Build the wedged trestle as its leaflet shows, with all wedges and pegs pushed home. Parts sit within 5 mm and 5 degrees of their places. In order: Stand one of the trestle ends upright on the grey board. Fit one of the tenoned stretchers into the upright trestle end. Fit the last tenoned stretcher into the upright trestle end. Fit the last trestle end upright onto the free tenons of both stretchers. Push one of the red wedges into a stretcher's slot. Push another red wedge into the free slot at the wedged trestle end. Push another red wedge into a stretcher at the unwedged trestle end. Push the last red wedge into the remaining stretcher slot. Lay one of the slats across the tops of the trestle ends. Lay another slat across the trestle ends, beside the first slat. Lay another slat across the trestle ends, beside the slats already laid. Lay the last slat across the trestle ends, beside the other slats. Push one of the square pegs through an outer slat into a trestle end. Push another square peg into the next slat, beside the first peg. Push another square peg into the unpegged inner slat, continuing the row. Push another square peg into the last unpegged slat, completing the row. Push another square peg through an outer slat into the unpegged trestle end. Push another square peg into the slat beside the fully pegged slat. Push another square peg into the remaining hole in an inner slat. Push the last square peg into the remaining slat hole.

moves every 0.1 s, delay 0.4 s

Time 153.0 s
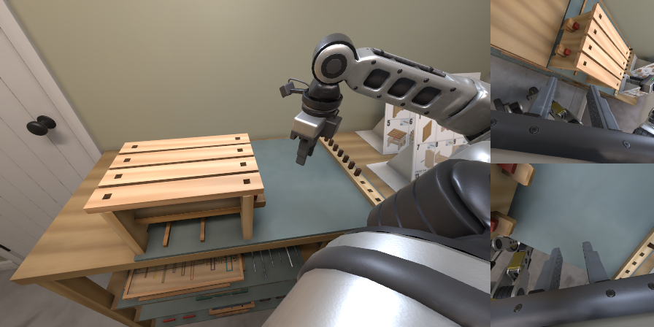C540 R536571338502600509565491575030e600536307 L403536277543572555575438523044e381526181

R547518521498517501500e504505488
R547519522498516501497e503504491
R547521521499516501500
R545524520499517501500
R540531517499516501500
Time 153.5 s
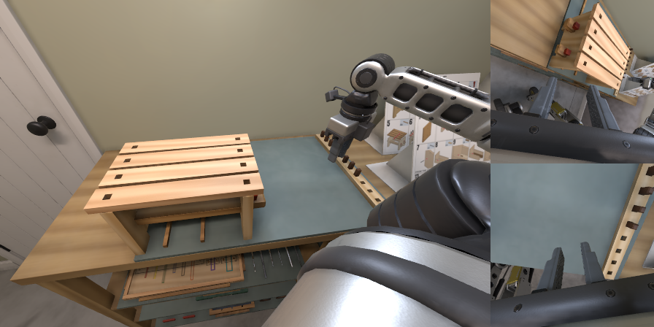C540 R566581351502600505588496548025e608540291 L403536277542572555575438523044e381526181

R532534515499514500500
R518524509499508500500
R505510504
R499502501
hold
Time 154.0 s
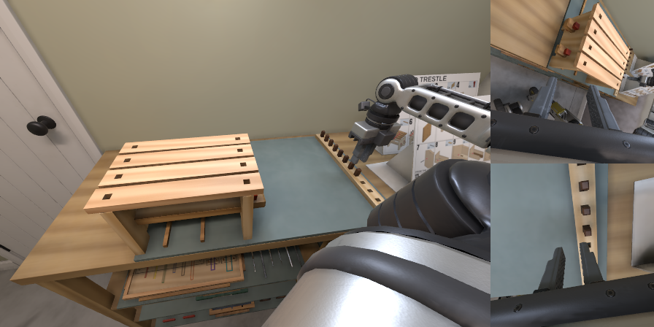C540 R590595361500600501598500519022e608540291 L403536277542572555575438523044e381526181

R499500500
hold
R500501500
R500506500500501500500
R500511500e500503499
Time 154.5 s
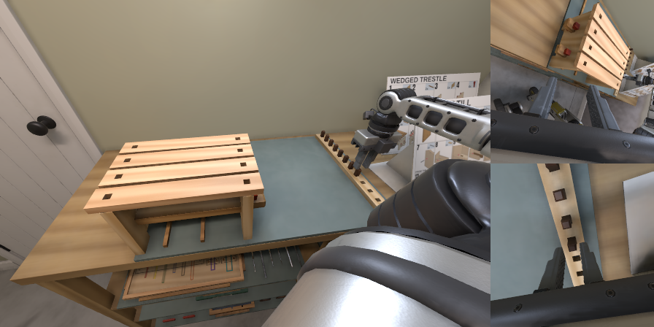C540 R593600362500600500599500515022e607540292 L403537277542572555575438523044e381526181

R500510500e500503499
R500505500e500503499
hold
hold
hold
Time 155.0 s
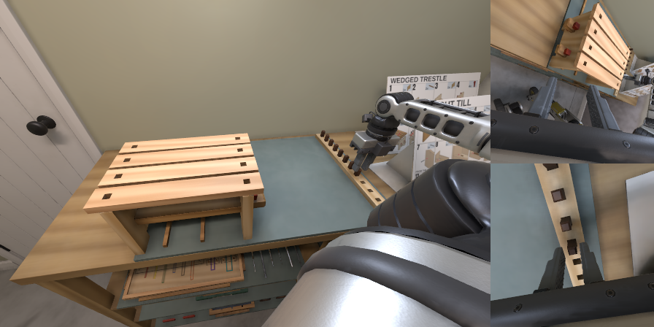C540 R593603362500600500599500514022e607540292 L403536277542572555575438523044e381526181

R500500500500500500478
hold
hold
hold
R500492500
R499478500
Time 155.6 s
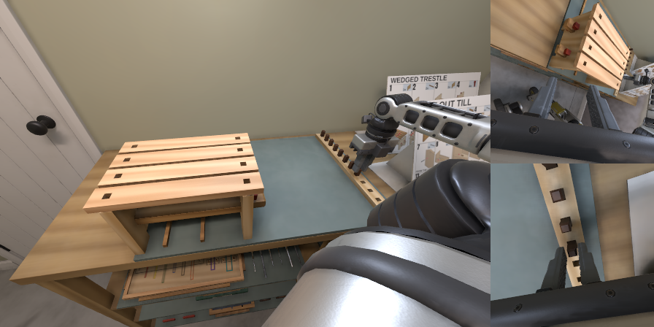C540 R593603362500600500599500514011e607541292 L403536277542572555575438523044e381526181

R492467496
R481462490
R470464484
R461471480e500502499
R456478478e499502502
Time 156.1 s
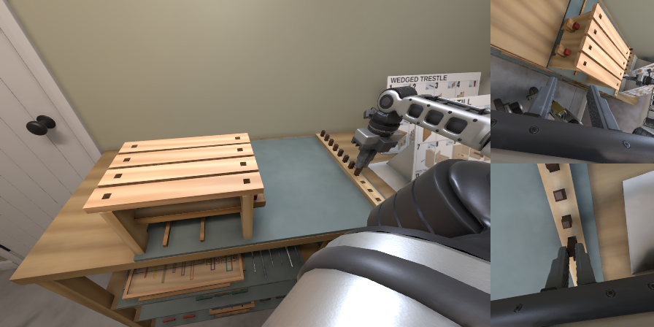C540 R591595362500600501599500514011e608540291 L403536277542572555575438523044e381526181

R455482477e500496502
R454485475e498491507
R452487475
R452489475
R452490475
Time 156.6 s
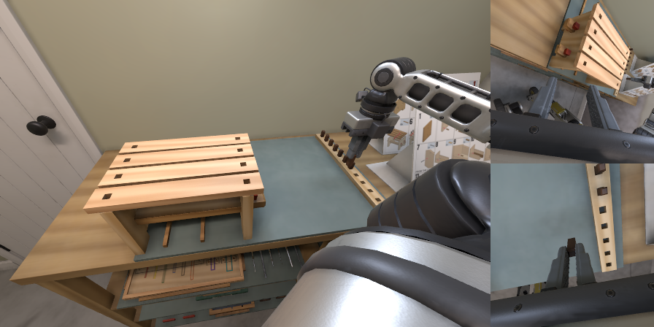C540 R573581352501600501599499514011e608540290 L403536277542572555575438523044e381526181

R452490475
R453489475
R454485475
R455481475
R457477476
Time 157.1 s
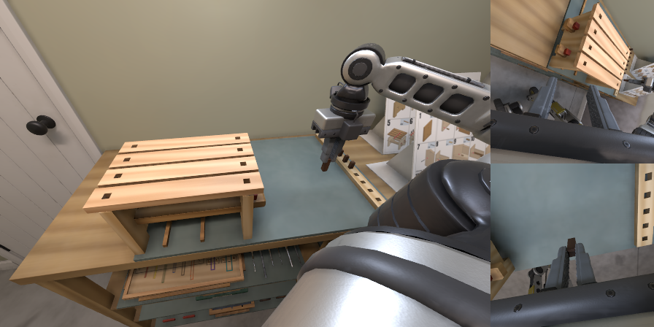C540 R545573337501600501599499514011e604535300 L403536277542572555575438523044e381526181

R458473478
R459471479e458482537
R460471478e457477533
R458476478e453476529
R455486479e449479525
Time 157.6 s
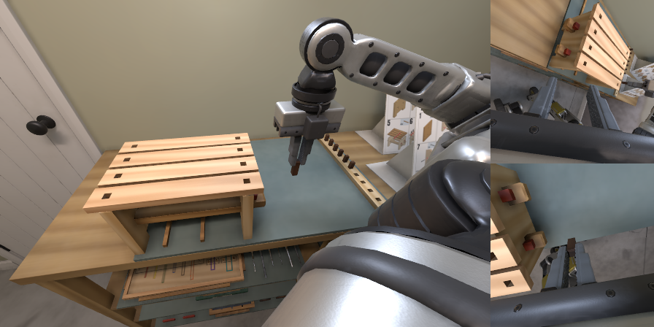C540 R524564325501600501599499514011e594532315 L403536277542572555575439523044e381526181

R463494484e459485517
R482500492e480494507
R496502498e496499501
hold
R500500501
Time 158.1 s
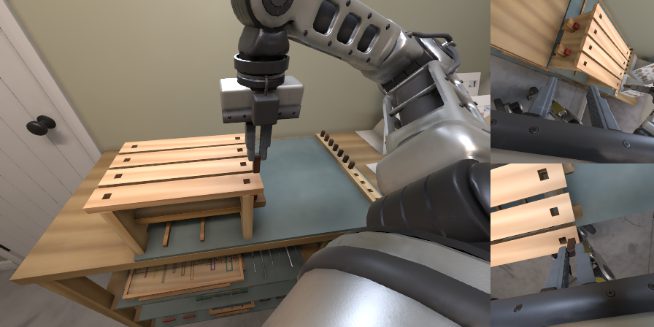C540 R499552313501600501599499514011e564519335 L403536277542572555575438523044e381526181

hold
hold
R501508501500500499500
R501515501500500498500
R500516501
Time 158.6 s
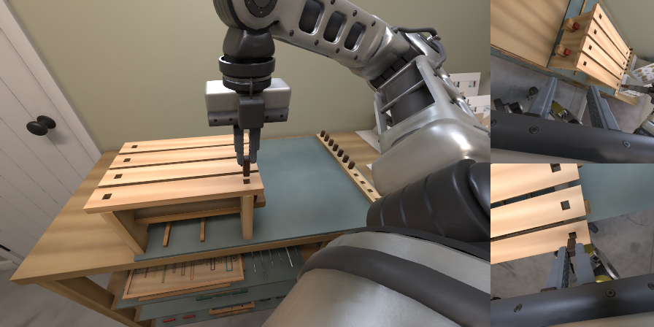C540 R498553313500600501599500514011e563519335 L403536277542572555575438523044e381526181

R500514500
R500515499
R500517500
R500517500
R500515500
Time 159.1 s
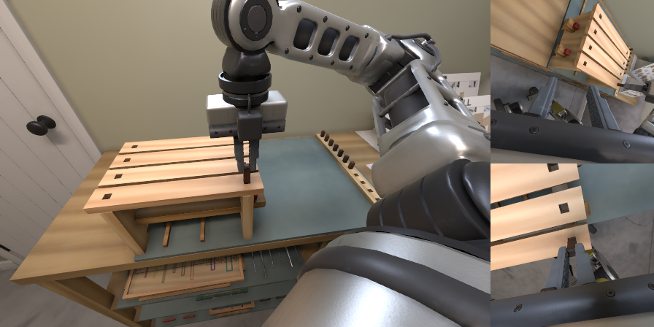C540 R498558313502600501599498514011e563521335 L403536277542572555575438523044e381526181

R500509500
hold
hold
R500503500500500500512
hold
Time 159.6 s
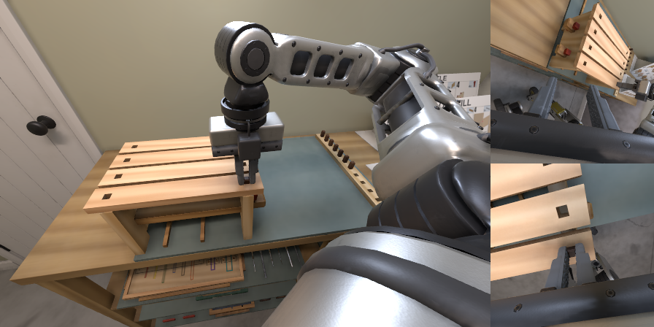C540 R498566313501600501599499514011e565525335 L403536277542572555575438523044e381526182

hold
hold
R500500500
R500490500
R503479502
